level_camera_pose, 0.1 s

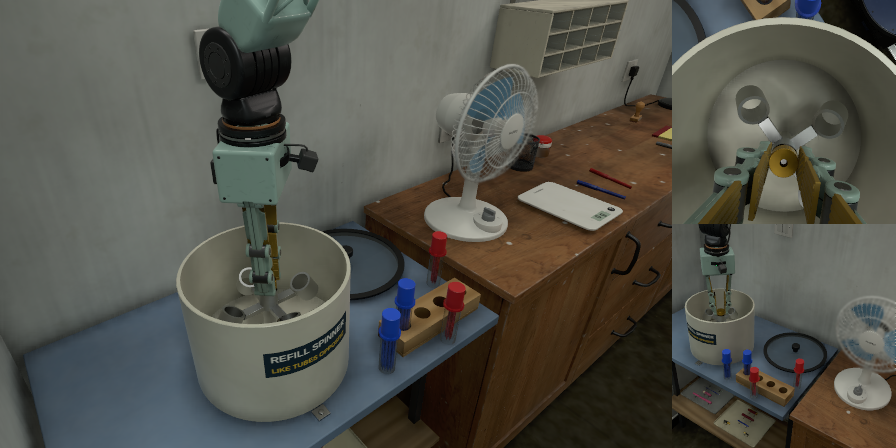R -112 463 596, 0 100 1, -9 1 -100, 30. Camera 658, 0 52 85, 100 0 0
R472616399500600501491501400030

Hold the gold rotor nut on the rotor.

R472616399500600501458501409000
